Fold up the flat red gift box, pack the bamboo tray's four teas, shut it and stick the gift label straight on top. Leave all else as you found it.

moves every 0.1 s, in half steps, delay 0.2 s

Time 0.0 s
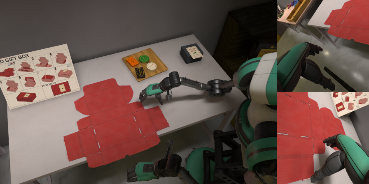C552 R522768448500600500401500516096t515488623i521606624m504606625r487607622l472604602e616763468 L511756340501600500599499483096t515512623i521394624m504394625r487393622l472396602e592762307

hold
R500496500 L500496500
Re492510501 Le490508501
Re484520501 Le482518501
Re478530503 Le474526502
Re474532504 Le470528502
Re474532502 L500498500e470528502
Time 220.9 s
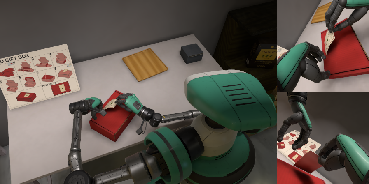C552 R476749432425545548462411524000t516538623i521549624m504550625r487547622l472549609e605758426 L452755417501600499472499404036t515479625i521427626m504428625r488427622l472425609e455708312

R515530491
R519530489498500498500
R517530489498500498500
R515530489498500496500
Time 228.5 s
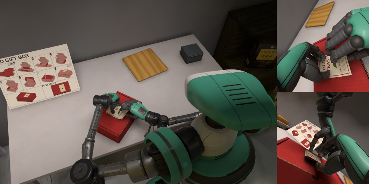C552 R485763428433563539445423531030t515522624i521567626m504567625r488567622l472569609e613759426 L472768433501600499475499403036t515479625i521427626m504428625r488427622l472425609e456722327

L500520500
Rt501501500 L500520498i500500499
L500526498
R498500502 L500528498
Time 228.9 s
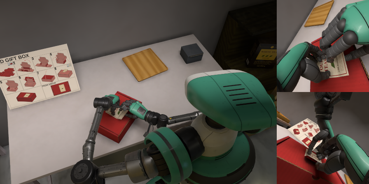C552 R484763427434565538443424532030t515522625i521567626m504567625r488567622l472569609e612759427 L473770433501600500475500403036t515479625i521428625m504428625r488427622l472425609e456722327

hold
Rt499501500 Lt500499500m500499501
Rt499503500 Li500500501
hold
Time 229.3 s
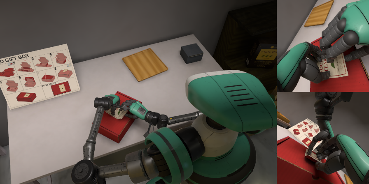C552 R484763427434565538444424532029t516523625i521567626m504567625r488567622l472569609e612759427 L473770433500600499475499403036t515480624i521428625m504429625r488427622l472425609e456723328

Lm500498502
Lt500498500
R494502506 Lt500497500i500498501m500497502
Lm500496501
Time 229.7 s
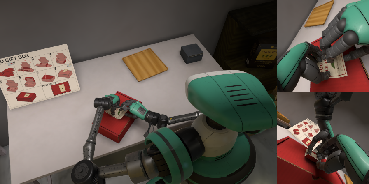C552 R484763427434565538444424532026t515526625i521567626m504567625r488567622l472569609e612759427 L473770433501600500475500403036t515480624i521429625m504429625r488427622l472425609e456723327

Lt501497500i501498500
hold
Lt501497500i501498500m500496501
R498502502500502498500 Lt500497500
R498502502497502492500
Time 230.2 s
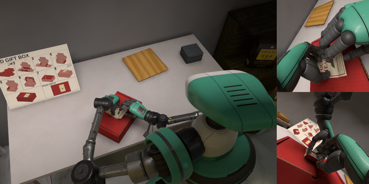C552 R484763428434565538444424532026t515526625i521567626m504567625r488567622l472569609e612759427 L473770433500600500476500403036t515479624i521428625m504428625r488427622l472425609e456723327

R498502502493500488500 Lt501496500m499496502
R498500502491500485500
R500502502491500485500 Li500498501
R500500500491500485500 Lt501496500
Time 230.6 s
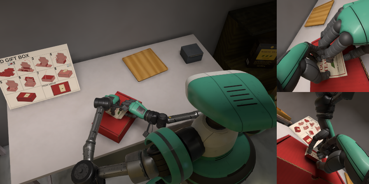C552 R485763428439571537439429535026t515526625i521567626m504567625r488567622l472569609e611758428 L473770433500600500475500403036t515479624i521428625m504428625r488427622l472425609e456723327

R498500502491500485500 Lm500495502
R498502502491500483500
R500504502491500483500 L498528498498500500500
R500502504491500485500 Li499498500
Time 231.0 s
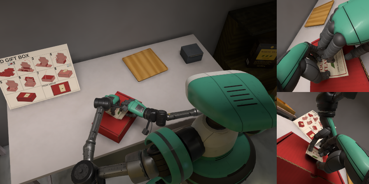C552 R485764427448579532431439539026t515526625i521567626m504567625r488567622l472569609e608757429 L473770433501600500475500403036t515479624i521428626m504428625r488427622l472425609e456722327

R498502502493500486500
R498502502495500490500 Li499499500
hold
Lt501496500
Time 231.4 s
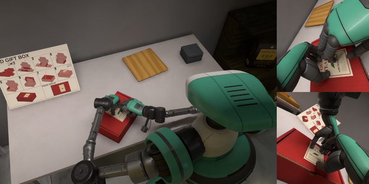C552 R486764427455585528426447542026t515526625i521567626m504567626r488567622l472569609e606755430 L473770433500600500475500403036t515479624i521427625m504428625r488427622l472425609e456722327

hold
R498498504t500499500i500502500m500502500r500502500l500502500 L498524498
R511478509t500493500i500507500m500508500r500508500l500507500 L496502500m500495502
R525454518t500488500i500512500m500512500r500512500l500512500e516486527 L490480507
R535442540 L475476516t500499500
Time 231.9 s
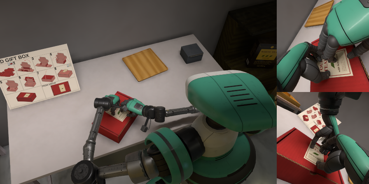C552 R487763427455585528426448542030t515524625i521569626m504569626r488570622l472572610e606755431 L472770433500600499475500403035t515477625i521427626m504427625r488427622l472425609e456722327

R538442562 L465486520t500502500i501501500m500501500
R539450578 L471506516t499503500m500504499
R536456588 L486518507m500504498
R534460592 L496524502
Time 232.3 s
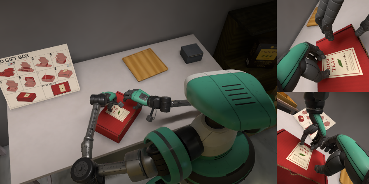C552 R494751438455585528426448542050t515514625i521579626m504579626r488579622l472582610e613750439 L467768436501600499475499403036t515477624i521427626m504425627r488427622l472425609e456723330

R532460592e545458541 L500522500t500501500
R534460590 L500518500
R532460590 L500512498i499499500
R527466582 L504492496
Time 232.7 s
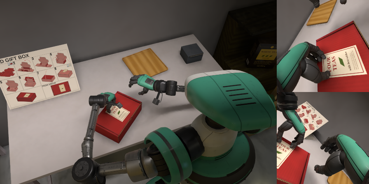C552 R502743456456585528426448542050t515514625i521579626m504579626r488579622l472582609e622742447 L466770437500600500475500403036t515479624i521428625m504428625r488427622l472425609e456724330

R520472569 L513470489
R513484539 L543468477
L572482461
L579498457
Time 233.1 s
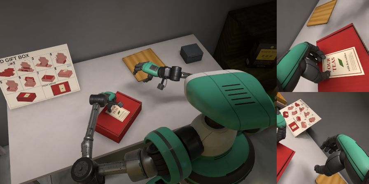C552 R506737470456585527425448542050t515514625i521579626m504579626r488579622l472582609e627736451 L470766435500600499475500403036t515479624i521427625m504428625r488427622l472425609e455722328

L568500462e498484472
R500500500 L544508475
L525514486
R500500500 L512520495
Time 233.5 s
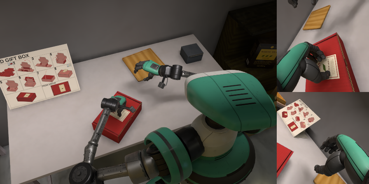C552 R506737470456585527426448542050t515514625i521579626m504579626r488579622l472582609e628736451 L483766427500600500476500403036t515479624i521427625m504428625r488427622l472425609e455719323

L504522498
L500524500
L500522500
L500514500
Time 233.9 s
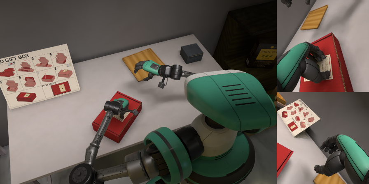C552 R506737470456585528426448542050t515514625i521579626m504579626r488579622l472582609e628736451 L485771426500600499475499403036t515479624i521427625m504428625r488427622l472425609e456721322

Li501500500
hold
Lt500499500m500499501
Li500499500
hold
R500500500
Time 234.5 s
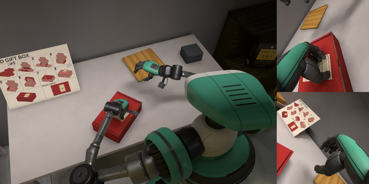C552 R507737470456585528426448542050t515514625i521579626m504579626r488579622l472582609e628736451 L485771427500600500475500403036t515479624i521428625m504428625r488427622l472425609e456721322

hold
R500500500
Li500499501
Lt501498500m500498502
hold
L498496498
L498464498
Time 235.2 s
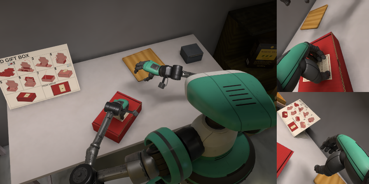C552 R507737470456585528426448542050t515514625i521579626m504579626r488579622l472582609e628736451 L485771427500600500475500403036t515479624i521428626m504428625r488427622l472425609e456721322

L489432485t500505500i500494500m500493501r500495500l500495500
L473416460t500508500i500493499m500493499r500493500l500494500
L460422432m500495499
L451434417m500499499
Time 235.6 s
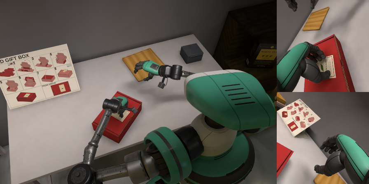C552 R506737470456585527426448542050t515514625i521579626m504579626r488579622l472582609e628736451 L482760423500600499476499403044t515482624i521423626m504422627r488423622l472421609e455715318

L444442413l500499500
L442444414
L447448417
L453452425
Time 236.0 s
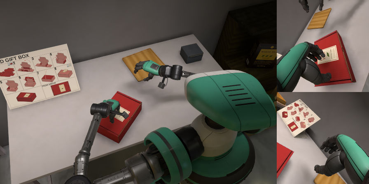C552 R506737470456585527426448542050t515514625i521579626m504579626r488579622l472582609e628736451 L471747406500600500475500403050t515486624i521420625m504421626r488420622l472418609e459692300

L464466446
L482484475
L496498494
hold
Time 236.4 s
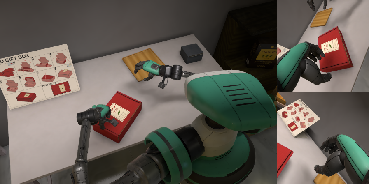C552 R507737470456585528426448542050t515514625i521579626m504579626r488579622l472582609e628736451 L464740395500600500475500403050t515486624i521420625m504421626r488420622l472418609e467679291

hold
hold
hold
hold
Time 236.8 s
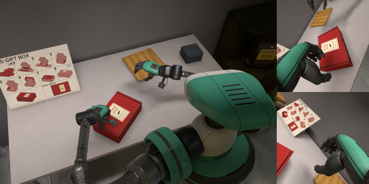C552 R507737470456585527426448542050t515514625i521579626m504579626r488579622l472582609e628736451 L464740395501600499475500403050t515486624i521420625m504421626r488420622l472418609e467679291

hold
hold
hold
hold
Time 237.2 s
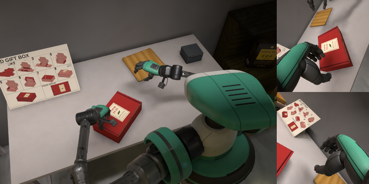C552 R506737470456585527426448542050t515514625i521579626m504579626r488579622l472582609e628736451 L464740395501600499475499403050t515486624i521420625m504421626r488420622l472418609e467679291

hold
hold
hold
hold
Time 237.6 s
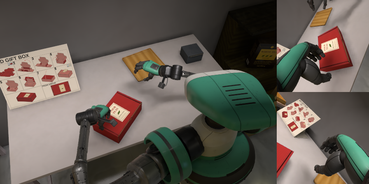C552 R507737470456585528426448542050t515514625i521579626m504579626r488579622l472582609e628736451 L464740395501600499475499403050t515486624i521420625m504421626r488420622l472418609e467679291

done
